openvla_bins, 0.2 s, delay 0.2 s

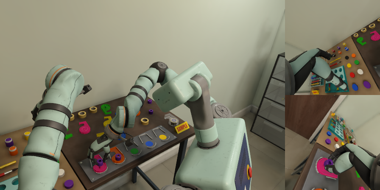R -161 246 847, -6 87 49, -95 10 -28, 17, tips 13 23 104, 17 52 105, 4 52 105. L -281 91 693, -6 87 49, 88 27 -38, 81, tips 13 10 103, 18 -89 104, 3 -90 105. Base. Camera 689, 6 -87 -49

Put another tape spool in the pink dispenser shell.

128 128 129 128 128 128 7 128 128 128 128 128 128 128 128 128 128 128 128 128 128 128 255 128 128 128 128 128 128 128 128 128 128 128 128
